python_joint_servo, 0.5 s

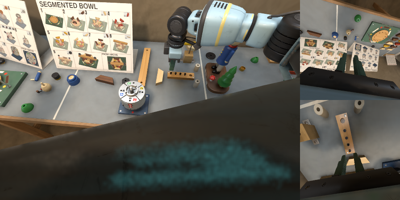R joints 95 39 -93 85 84 -81 -23, 527 -236 76, 0 -1 -100, -94 34 0, 22. L joints 147 77 -118 122 82 -72 25, 467 380 315, 58 -1 -82, 30 94 19, 21. Torso joints 494. Base. Head -15 60. Camera 109 -17 541, 48 -13 -87, -26 -97 0
right.servo_j([1.661, 0.676, -1.632, 1.491, 1.468, -1.419, -0.395])
right.gripper.move(0.022)
left.servo_j([2.563, 1.344, -2.056, 2.123, 1.424, -1.254, 0.432])
left.gripper.move(0.021)
torso.move(0.494)
base.move(0.000, 0.000, 0.000)
head.move(-0.260, 1.046)

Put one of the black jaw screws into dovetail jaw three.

right.servo_j([1.653, 0.678, -1.630, 1.493, 1.465, -1.407, -0.395])
